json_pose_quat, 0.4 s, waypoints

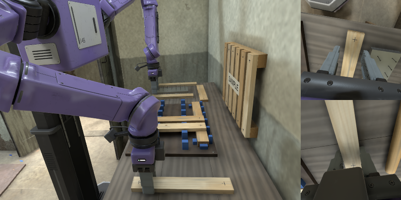R 376 -336 817, 0 0 -100, 4 -100 0, 39. L 310 300 851, 0 0 -100, 1 100 0, 48. Base. Camera 476 -708 1193, -18 91 -36, 98 16 -10
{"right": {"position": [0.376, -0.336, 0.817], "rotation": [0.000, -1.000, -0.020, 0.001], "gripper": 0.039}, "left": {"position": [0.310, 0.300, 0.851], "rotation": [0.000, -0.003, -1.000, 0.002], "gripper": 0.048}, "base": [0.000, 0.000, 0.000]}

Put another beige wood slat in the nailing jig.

{"right": {"position": [0.374, -0.329, 0.861], "rotation": [0.000, -1.000, -0.019, 0.002], "gripper": 0.000}, "left": {"position": [0.311, 0.306, 0.841], "rotation": [-0.003, -0.003, -1.000, -0.001]}}
